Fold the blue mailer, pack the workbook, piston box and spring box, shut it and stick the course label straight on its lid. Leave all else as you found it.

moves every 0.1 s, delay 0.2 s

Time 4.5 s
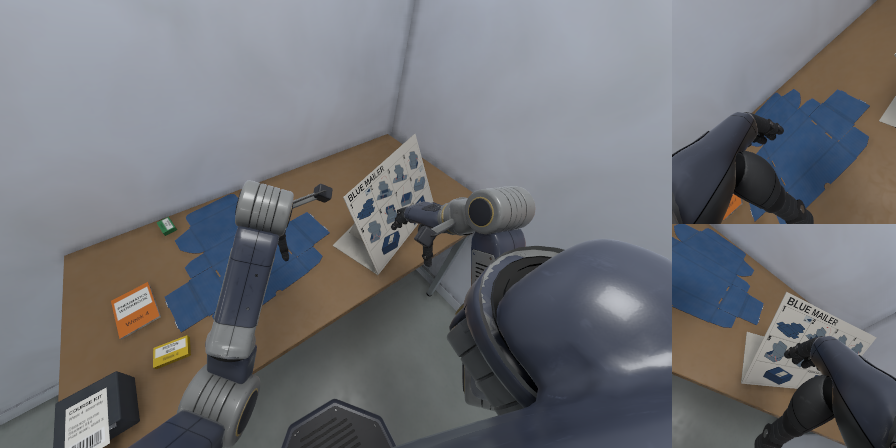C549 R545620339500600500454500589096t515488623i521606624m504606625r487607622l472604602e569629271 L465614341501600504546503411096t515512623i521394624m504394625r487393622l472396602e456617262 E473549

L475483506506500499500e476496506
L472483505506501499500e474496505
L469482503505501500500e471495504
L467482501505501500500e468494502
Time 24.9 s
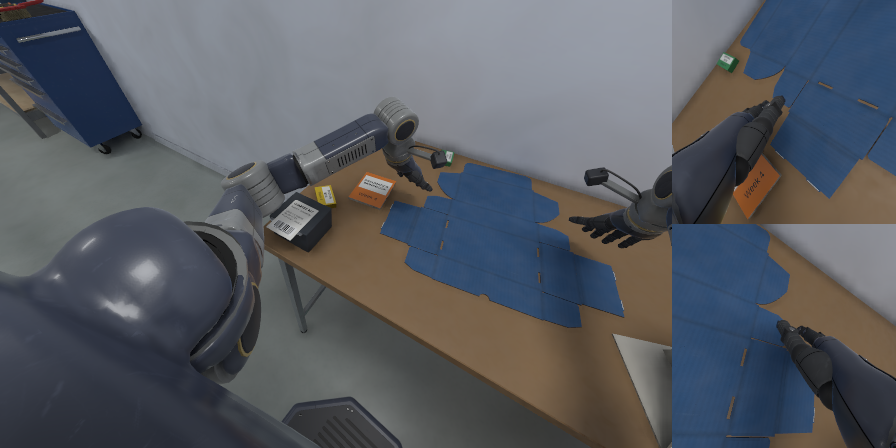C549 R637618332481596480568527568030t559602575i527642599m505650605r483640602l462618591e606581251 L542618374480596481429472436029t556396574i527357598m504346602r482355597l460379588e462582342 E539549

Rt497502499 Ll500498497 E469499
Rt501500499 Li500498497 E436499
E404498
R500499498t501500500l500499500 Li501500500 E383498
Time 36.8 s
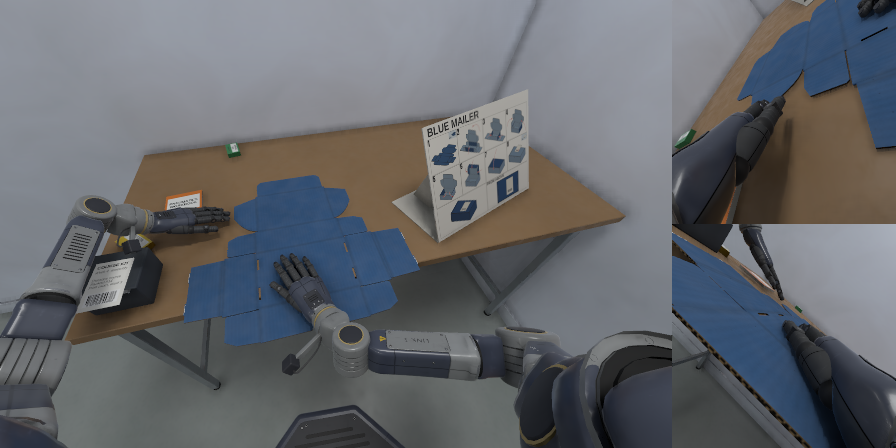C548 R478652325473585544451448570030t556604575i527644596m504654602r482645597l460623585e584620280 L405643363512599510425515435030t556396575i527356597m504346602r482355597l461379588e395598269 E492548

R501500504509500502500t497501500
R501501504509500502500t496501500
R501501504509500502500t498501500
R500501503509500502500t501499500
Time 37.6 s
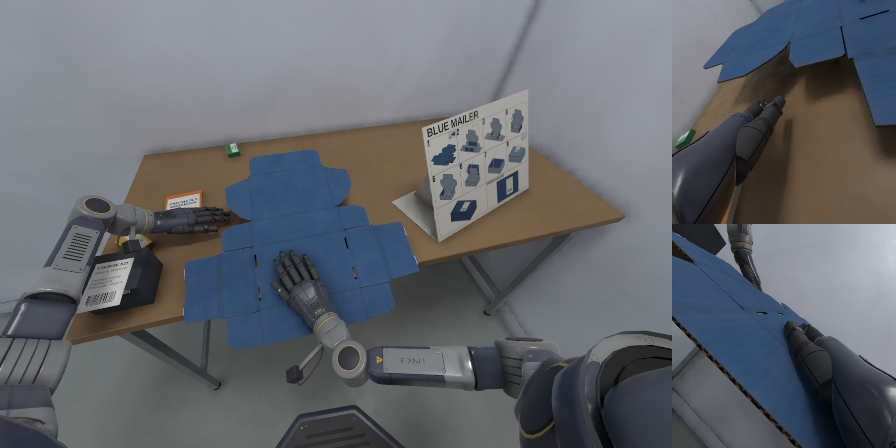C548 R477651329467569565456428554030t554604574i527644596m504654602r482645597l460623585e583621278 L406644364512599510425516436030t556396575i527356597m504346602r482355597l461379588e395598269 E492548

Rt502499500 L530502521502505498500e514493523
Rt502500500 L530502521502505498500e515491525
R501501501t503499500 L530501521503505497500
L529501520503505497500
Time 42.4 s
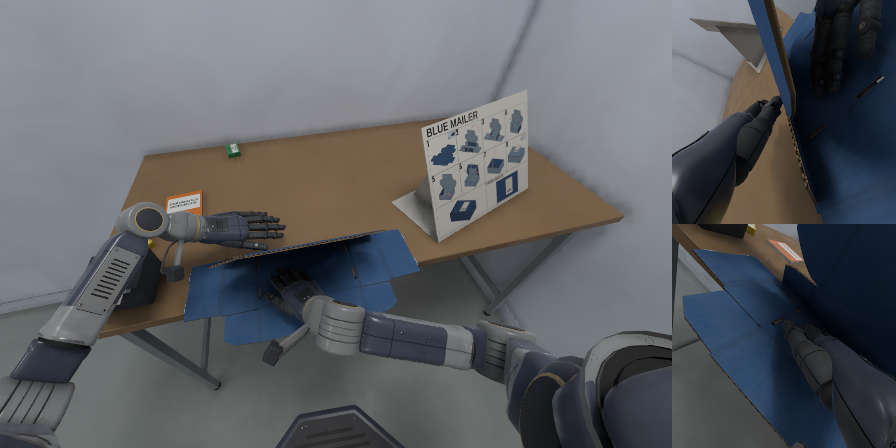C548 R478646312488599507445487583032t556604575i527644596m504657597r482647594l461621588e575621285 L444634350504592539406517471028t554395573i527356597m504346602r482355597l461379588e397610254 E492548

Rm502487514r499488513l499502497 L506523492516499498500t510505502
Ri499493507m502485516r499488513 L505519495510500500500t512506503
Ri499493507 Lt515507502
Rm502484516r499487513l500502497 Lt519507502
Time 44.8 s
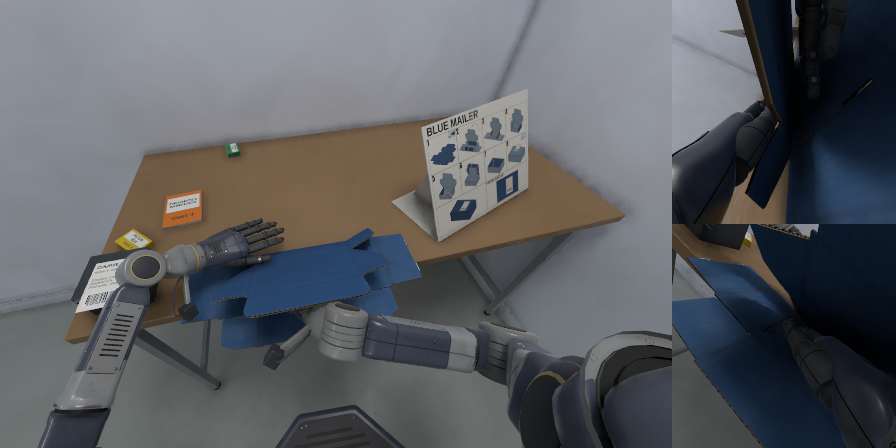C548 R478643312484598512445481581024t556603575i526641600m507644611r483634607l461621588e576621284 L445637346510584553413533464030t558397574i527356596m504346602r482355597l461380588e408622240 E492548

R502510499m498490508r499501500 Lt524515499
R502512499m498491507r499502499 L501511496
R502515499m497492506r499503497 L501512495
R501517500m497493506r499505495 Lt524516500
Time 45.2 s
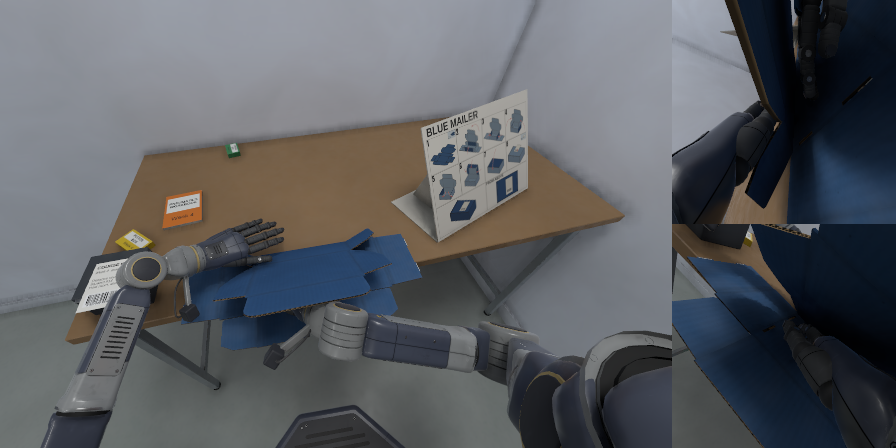C548 R478644312484598512445482581026t556603575i527643597m506646610r482637606l461621588e576621284 L445637346510584554413534464030t558396574i527356596m504346602r482355597l461379588e409623239 E492548

R501517501m497492506r499504495 Lt525516500
Rm497493506 Lt526517500
R501513502m497494506r500503497 L501511497
Rm496494506
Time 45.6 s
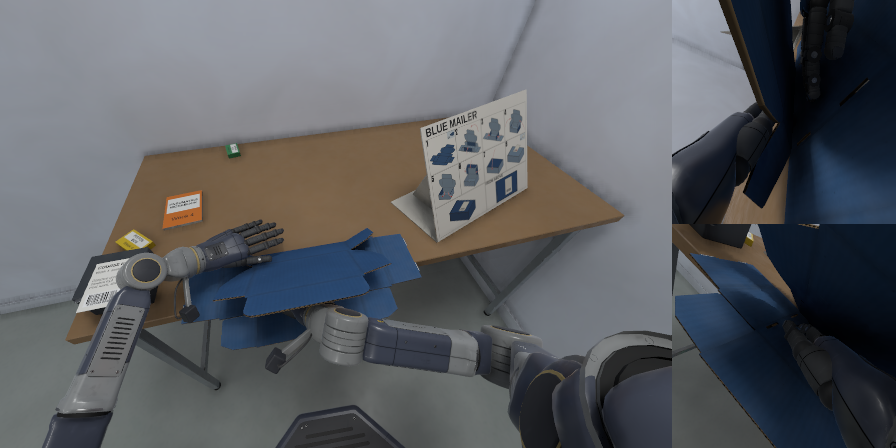C548 R477646312483598513445480581029t556604575i527643597m506651604r481643599l461621588e577622283 L445637346510584553413534464030t556396574i527356596m504346602r482355597l461379588e409623239 E492548

Rm496494507
hold
Rr501500500l500499500
Rm496492509
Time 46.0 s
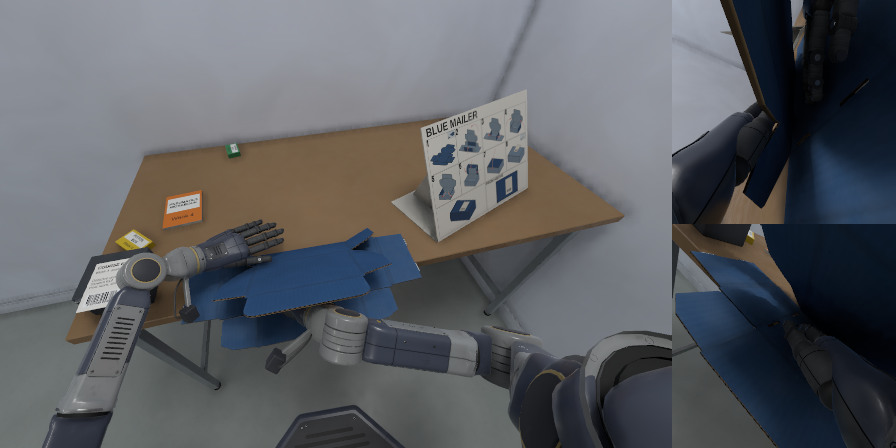C548 R478647312484598512445481581031t556604575i527643597m505655601r482646596l461621587e577622283 L445637346511584553413534463030t556396574i527356596m504346602r482355597l461379588e409623239 E492548

Rm496490510 Lt526517500
Rr501499502l499504495
Rr501498502 Lt525516500
Rr500499501l499504494
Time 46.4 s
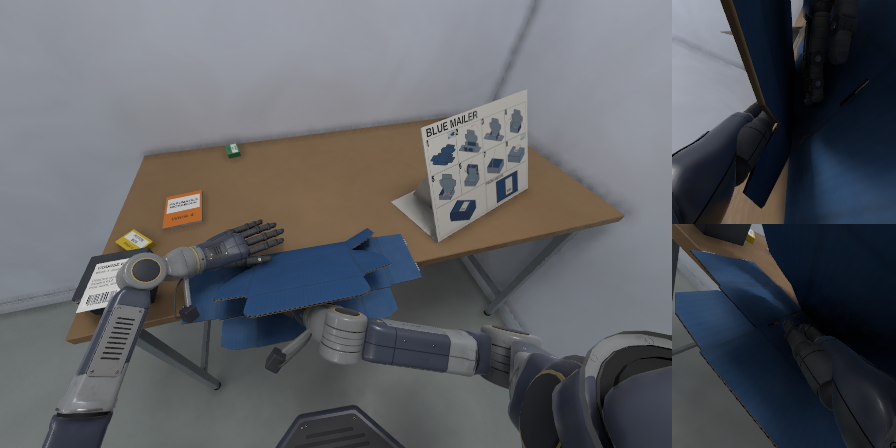C548 R478647312484598512445481581031t556604575i527643597m505655600r482646596l461620589e577622283 L446637346511584553413534463030t556396574i527356596m504346602r482355597l461379588e409623239 E492548

Rr500499500l499503496 Lt524516501
Rm496489511r500498502l500502497 Lt524515501l500501501
Rl500499500 Lt523515501l499498497
hold
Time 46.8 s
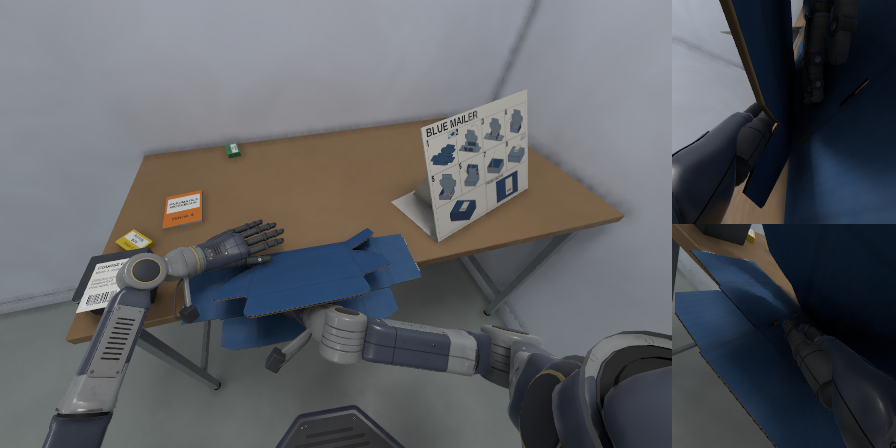C548 R478647312484598512445481581031t556604575i527643597m505655600r482646596l460621587e577622283 L446637346511584553413534464030t556396574i527356596m504346602r482355597l461379588e409623239 E492548

R502509501m496488511r501497503l499502497 Lt521513501
Rm496488512 Lt521513501
Rr501497504l499504495
Rm496488512 Ll500498497
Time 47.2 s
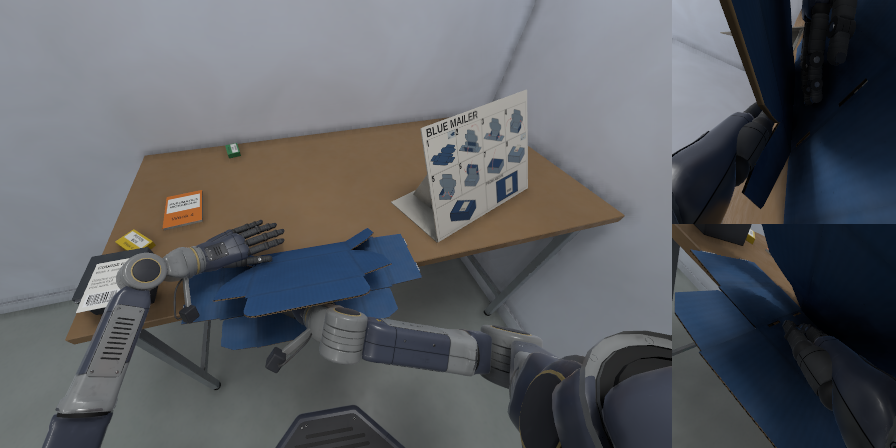C548 R478647312484598512444481581031t556604575i527643597m505654600r483645596l460620589e577622283 L446637346511584553413534464029t555396574i527356596m504346602r482355597l460379588e409623239 E492548

L500510498502504506500
Rm496487513r500497504l500502497 L499507500499508510500t521513502
L498504502496512514500t521513502
L496501504494512514500t520513502
Rm496487513r500498502 L495498505492510512500
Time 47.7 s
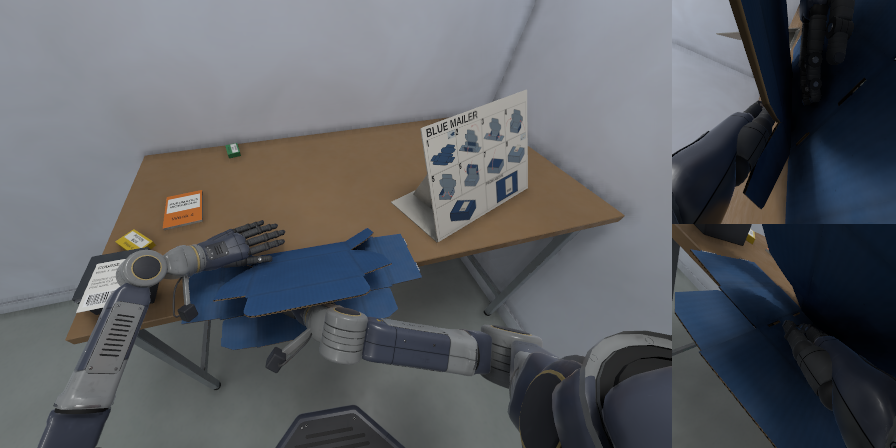C548 R478647312484598512444481581031t556604575i527643597m505654601r482646597l461621588e577622283 L446637346509586549409527468029t553395574i527356596m504346602r482355597l461380588e403619245 E492548

L494494507489507508500e481470534
L492489509486505505500
Rm496486513r500497503 L491482511486502503500
Rr500496504 L491479514487498502500
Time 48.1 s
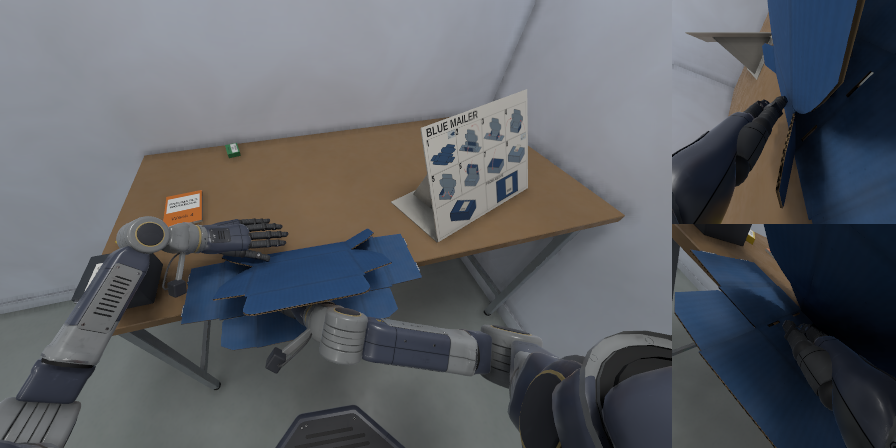C548 R478646312484598512444481581031t556604575i527643597m504654601r482646597l461621588e577622283 L443633349503595530404511475037t567403576i527356596m504346602r482355597l461380588e395606259 E492548

R502508500m496486514 L490481518489495500500t501501501
R502507500 L490487522490494498500t496496500
R502507500 L490496524492493496500t489492499
R502506500 L487500523494493497500t488492498
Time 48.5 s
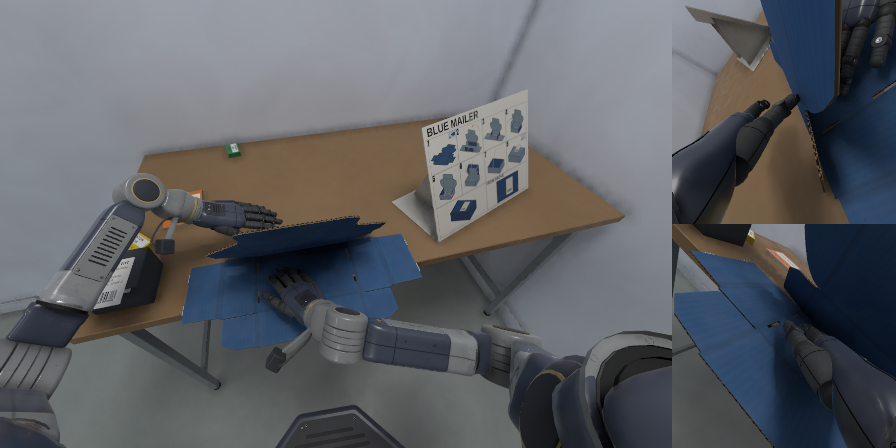C548 R478646312484598512445481581030t556604575i527643597m504653602r482644598l461621588e577622283 L439626354502599514405506469041t572407577i527356596m504346602r482355597l461380588e395595272 E492548

R503506500m497488512r501498503 L478497515495492503500t491494498e499482511
R503506500m497488511r501498502 L470492506495490509500t492496499
R502505500r501499501 L465489501495489512500t495498500
R502504500 L465489497494490512500t497499500
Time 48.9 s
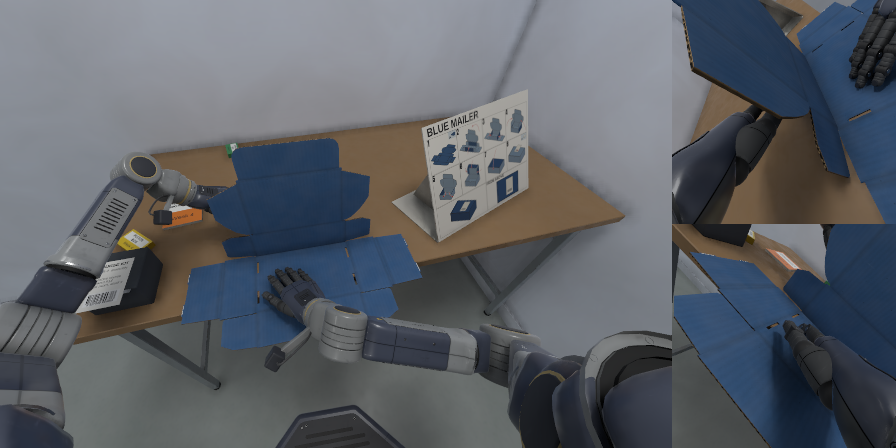C548 R478646312485598511444482581030t556604575i527643597m504652604r482643599l461621588e577622283 L431625362500600504410502457032t560398575i527356596m504346602r482355597l461379588e395588278 E492548

L464489489494489511500
R502504500m497490509r500501499 L463488482494487509500
R502503500 L465488477494487508500e484488484
R502503500m497491508r499502498 L472490472495488507500e483490480
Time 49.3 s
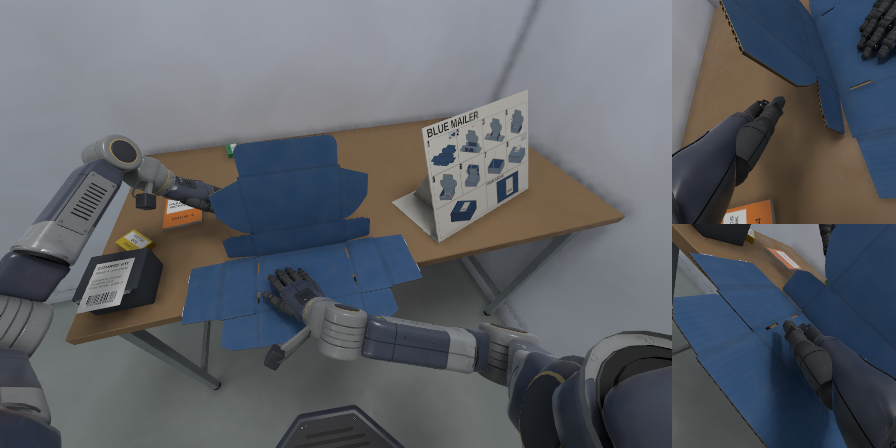C548 R478645312485598510444483581029t556604575i527643597m504651604r483643600l461621588e576622283 L414620358484598493420483443030t556396575i527356596m504346602r482355597l461379588e390581275 E492548

R503502500m497492507 L483493464498491504500e482500469
R503501500m497493506 L494496456501494500500
R502501500 L500498453502495498500
R502501499m497495505 L503498452502496498500
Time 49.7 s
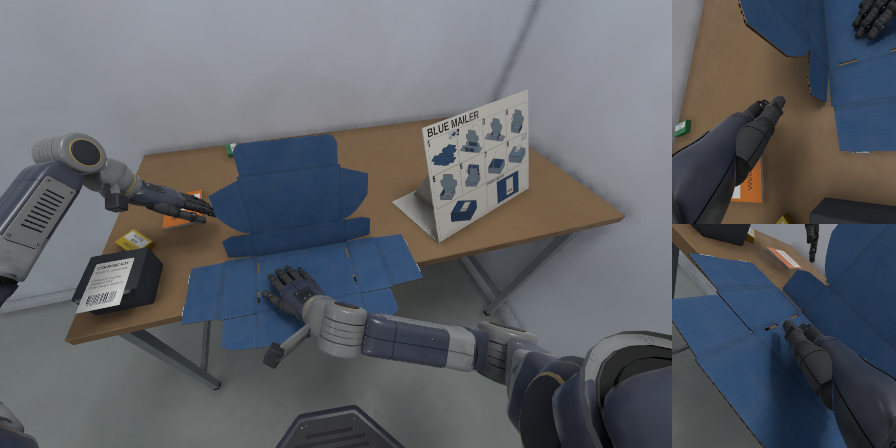C548 R478644312486599509444485582028t556604575i527643597m504650606r482645598l461621588e576621284 L404616341479597486432475431030t556396575i527356596m504346602r482355597l461379588e382581260 E492548

R502500500m497496504 L505499452502496497500e495516456
R502500500 L505499459501496497500
L504499477
Rm499497503 L502500494
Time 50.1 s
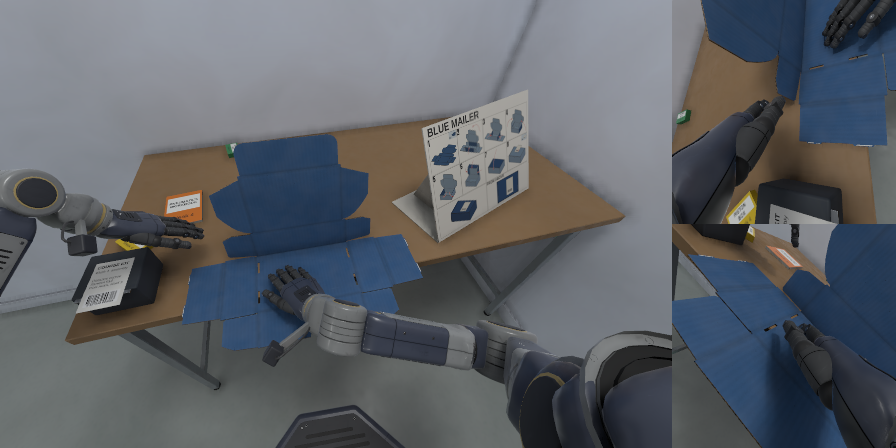C548 R478643312487599508444486582028t556604575i527643597m503649606r482645598l461621588e575621285 L405616323482598488436479426030t556396575i527356596m504346602r482355597l461379588e380589241 E492548

Rm499498502l500499500
Rm500499501
hold
Rm499500500l499504495
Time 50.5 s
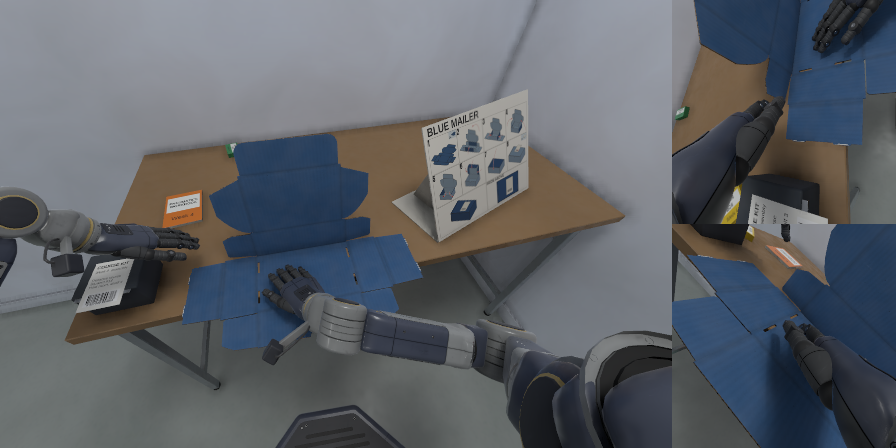C548 R478643312487599508444486582028t556604575i527643597m503649606r482645598l461620589e575621285 L405616320483598487436479426030t556396575i527356596m504346602r482355597l461379588e380589240 E492548

R501498500
R501494500m500501499
R501489499m500502498
R501484499m501503497
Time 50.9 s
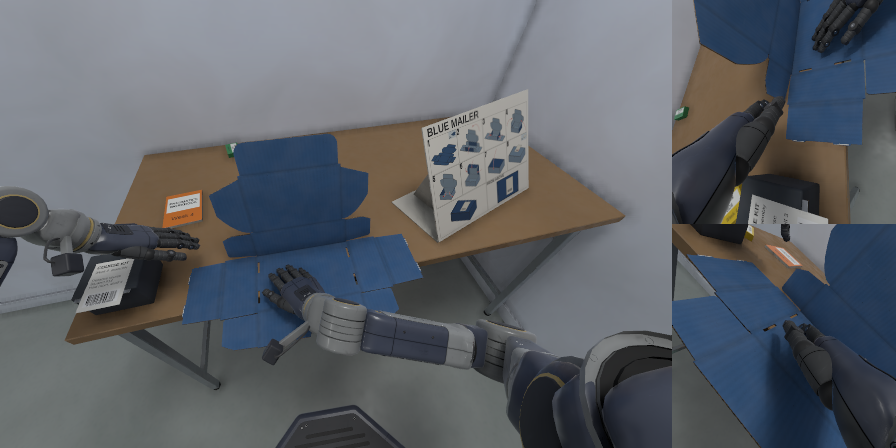C548 R478642312487599508445486582028t556604575i527643597m503650605r482645598l461620589e575621285 L405616320483598487436479426030t556396575i527356596m504346602r482355597l461379588e380589240 E492548

R507477500500499499500m501502497e498492512
R516470500499497498500e505488515
R526468501499495497500m501501499
R535470502499494496500
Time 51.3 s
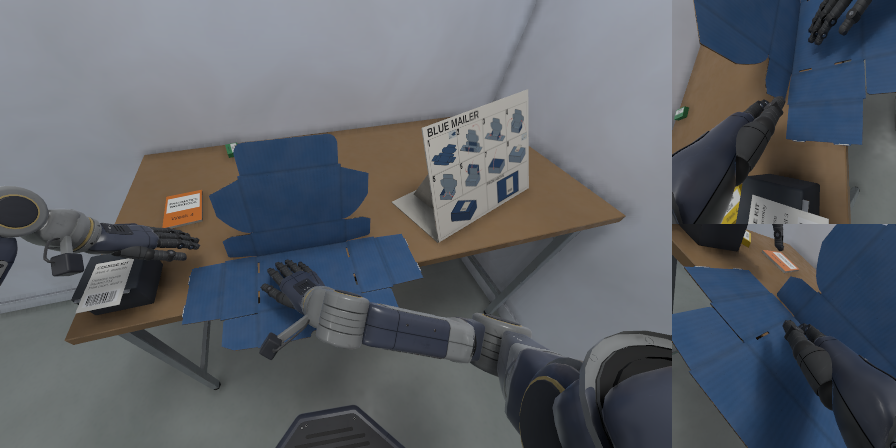C548 R482633312488599507443488581030t556604575i527643597m504653602r482645598l461621588e575618290 L405616320483598487436479426030t556396575i527356596m504346602r482355597l461379588e380589240 E492548

R540471503499494495500
R540471502499493495500e527481504
R528480501499495496500
R512492500
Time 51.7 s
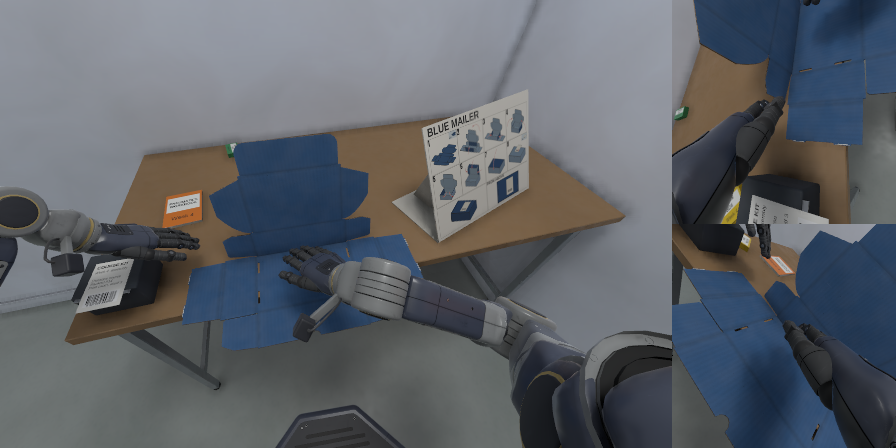C548 R496621313494600505436492576030t556604575i527643597m504654602r482645598l461621588e585612292 L405616320483598487436479426030t556396575i527356596m504346602r482355597l461379588e380589240 E492548

hold
R500500500500500500500
hold
R501500499 Ll500501500
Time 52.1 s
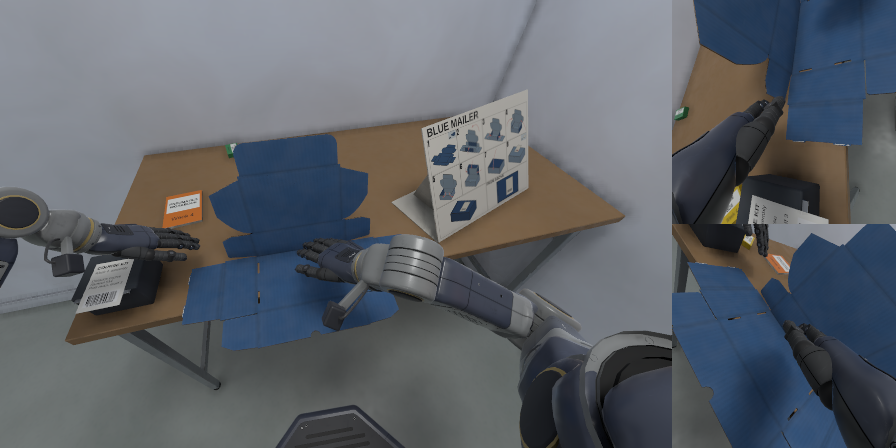C548 R501617313496600504433494574030t556604575i527643597m504654602r482645598l461621588e587610292 L405616320483598487436479426030t556396575i527356596m504346602r482355597l461379588e380589240 E492548

Lt505503502i500503504m500501501
Lt521524515i498512513m500508508r501503504
Lt519553533i496522519m500524517r502513513l501500500
Lt493580545i495530522m500535519r504520517l505505505
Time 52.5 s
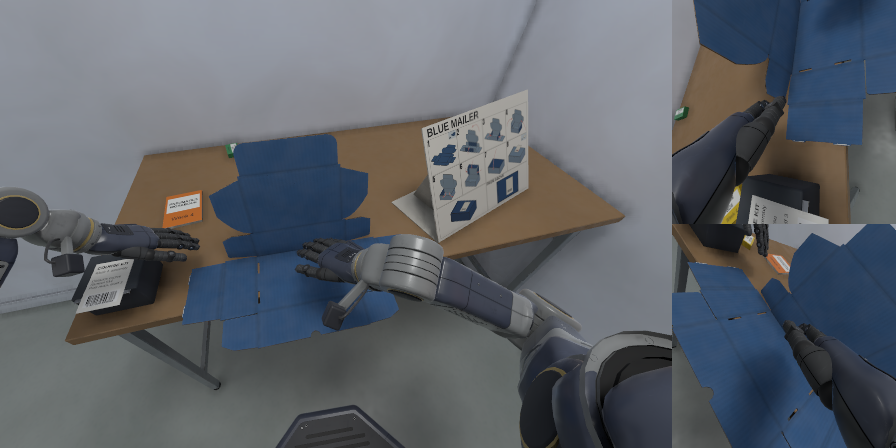C548 R501618313496600504433494574030t556604575i527643597m504654602r482645598l461621588e587610292 L405616320483598487436479426032t563401578i526360601m504349604r482356598l461382591e380589240 E492548

Lt448591536i497522514m500535514r504525517l509511509
Lt446566518i498514507m500524506r503524512l508508507
Lt459533503i499509504r502518507l505505504
Lt484515497l502504503
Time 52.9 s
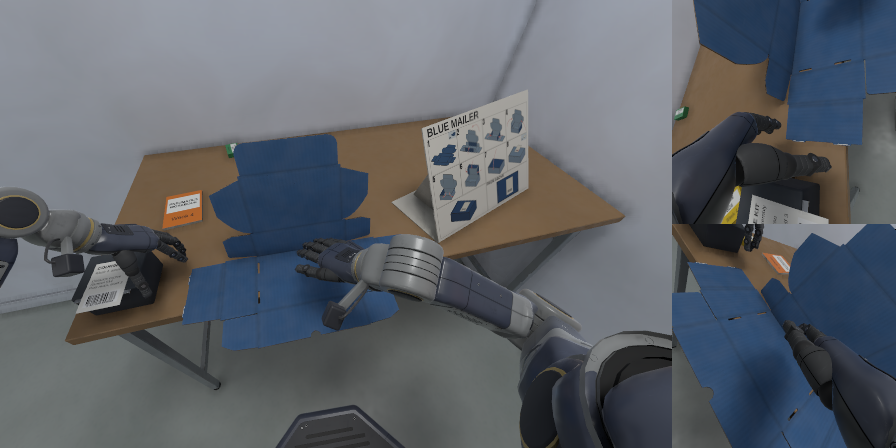C548 R501618313496600504433494574030t556604575i527643597m504654602r482645598l461621588e587610292 L405616320483598487436479426096t527503626i521390623m504391625r487387620l470392600e380589240 E492548

Lt492507498
hold
Rt501498502i497496505m500496505
Rt501488509i491468525m499466522r501484513l500499501
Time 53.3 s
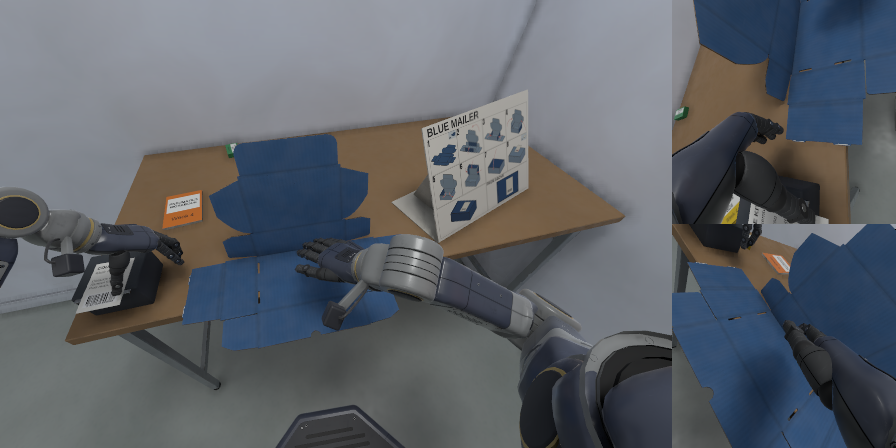C548 R501618313496600504433494574030t556603575i527643597m504653602r482645598l461621588e587610292 L405616320483598487436479426096t516512623i521394624m504393625r488393621l471395602e380589240 E492548

Rt495474513i490435532m500415515r503439522l503468517
Rt483462510i493417521m502399474r506404495l512430506
Rt470455499i499435505m502429451r507416455l516423474
Rt475466494i501467497m502474458r499456451l511451456
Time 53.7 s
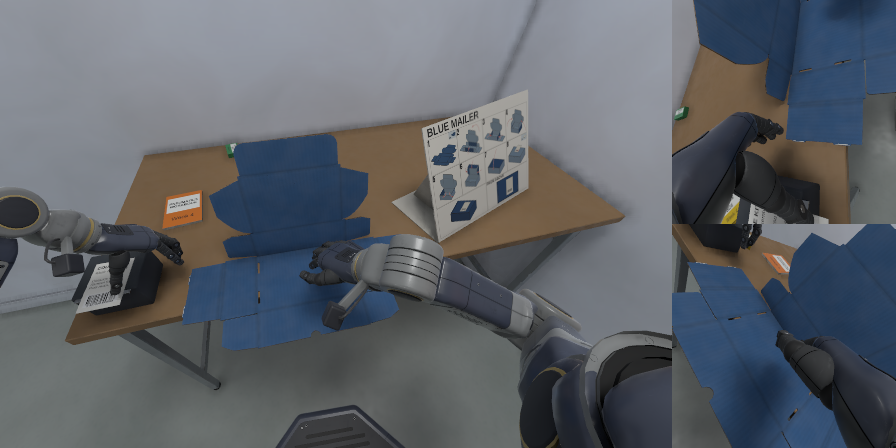C548 R501618313496600504433494574000t549581588i516583629m504570617r490584618l466587605e587610292 L405616320483598487436479426096t516512623i521394624m504393625r488393621l471395602e380589240 E492548

Rt483478496r501490469l506486467
Rt493493496i500496499m500499496l503499490
R502499500t495497498r501500496l501501496 L502498499501500500500
R512488503501498501500m500500499 L512488495504499497500
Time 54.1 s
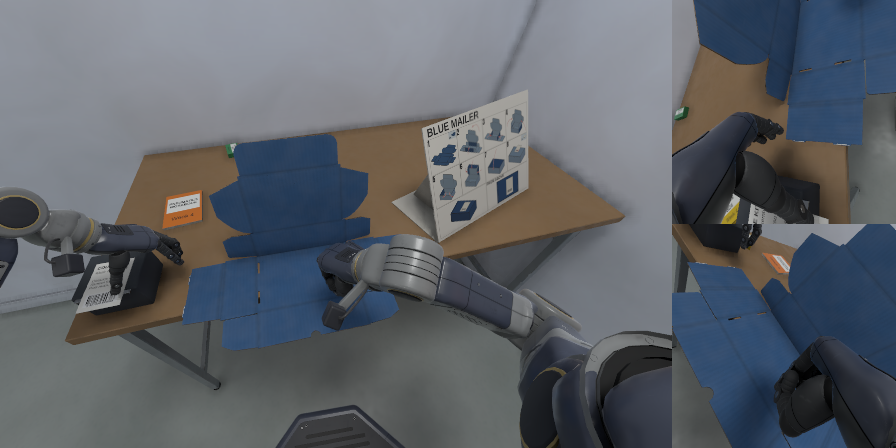C548 R501617313496600504433494574000t523545582i517550625m506543575r490540567l477538563e587610292 L405616320483598487436479426096t516512623i521394624m504393625r488393621l471395602e380589240 E492548

R525475507503496503500 L524476491507499494500
R532468508504495504500 L531469489508499492500
R533467508503495504500 L533468489508498492500
R532468509503495504500 L533468490509498491500e501502497
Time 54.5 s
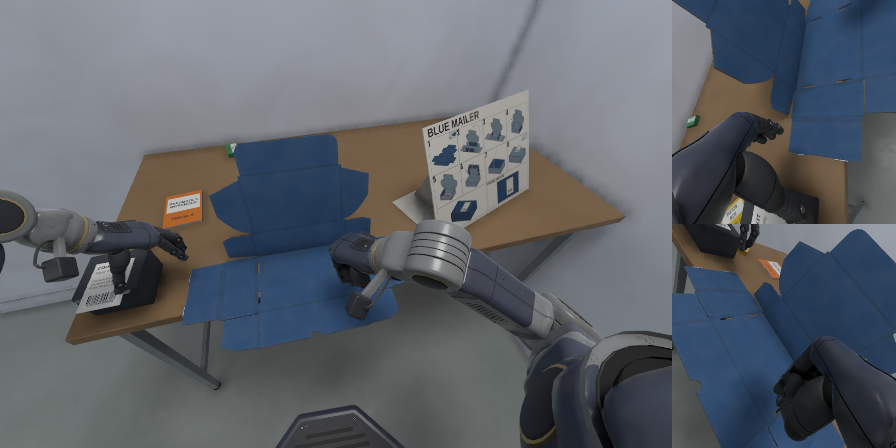C548 R511606317491599508429488570000t522544581i517548625m506544574r490540566l478539560e594608288 L416606317493600497436493423096t516512623i521394624m504393625r488393621l471395602e381591237 E492548

R531468510503495504500 L532469490509498491500
R531468510503495503500 L531469489508498491500
R532468509503495503500 L531469489508498491500
R532468509503495504500e515488491 L532469490509498492500
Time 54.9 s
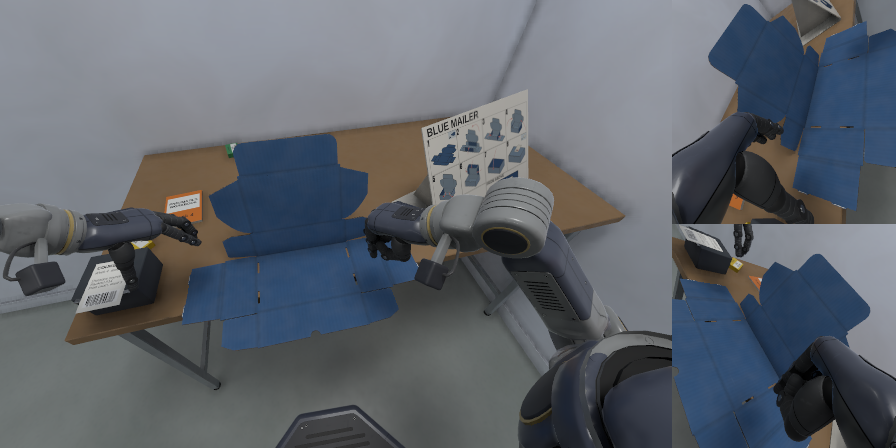C548 R523594321486598512426481564000t521544581i517548625m506544574r490540566l478539560e603603283 L429593314504599509439510422096t516512623i521394624m504393625r488393621l471395602e381592236 E492548

R531469509503495504500 L531470490508499492500
R521479506502497502500 L521480493505499494500
L508493497
R500499500500500500500
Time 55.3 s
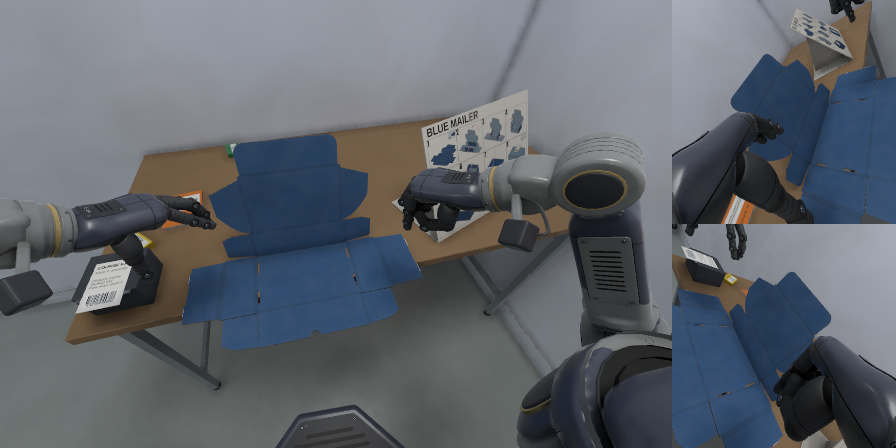C548 R535581325480597515423475558000t521544581i517548625m506544574r490540566l478539560e608599280 L441581311514597521443526422096t516512623i521394624m504393625r488393621l471395602e381592239 E492548

R499500499
hold
hold
hold
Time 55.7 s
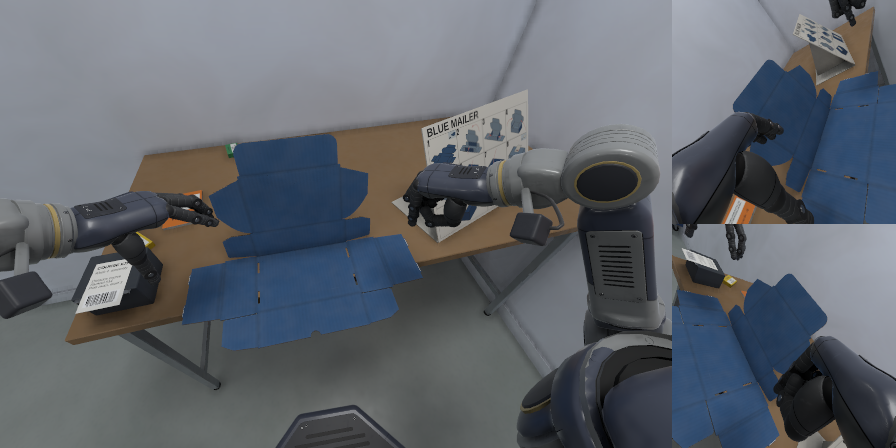C548 R535581325480597515423475558000t521544581i517548625m506544574r490540566l478539560e608599280 L441581310515597521443526422096t516512623i521394624m504393625r488393621l471395602e381592239 E492548

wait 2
B498500501
L500500498 B488502503
B472506507
B459508511
B451509514
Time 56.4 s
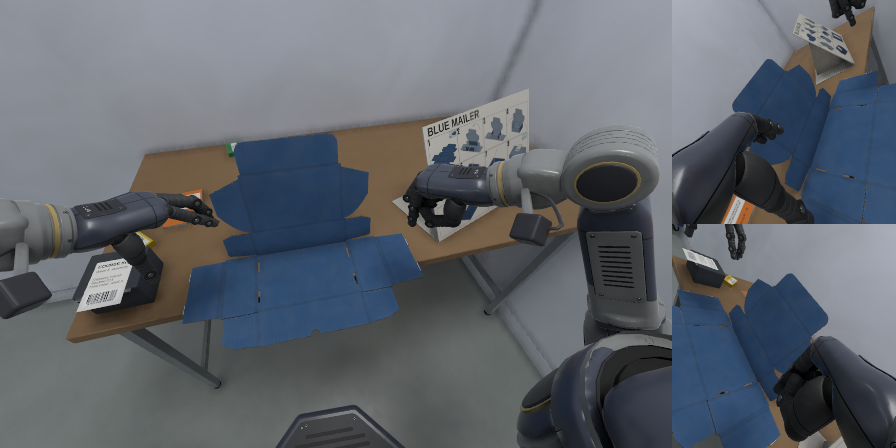C548 R535582324480597514423475558000t521544581i517548625m506544574r490540566l478539560e608598277 L441582309515597520443525422096t516512623i521394624m504393625r488393621l471395602e381592235 E492548

B449510514
L500500502 B453509512
B463507510
B477504507
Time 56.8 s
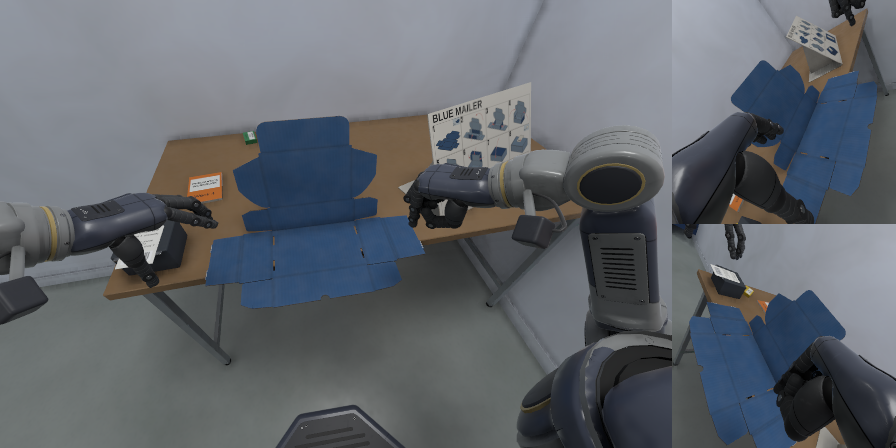C547 R535581326480597515423475558000t521544581i517548625m506544574r490540566l478539560e608599281 L441581311515597521443526422096t516512623i521394624m504393625r488393621l471395602e381592240 E492548

hold
hold
hold
hold
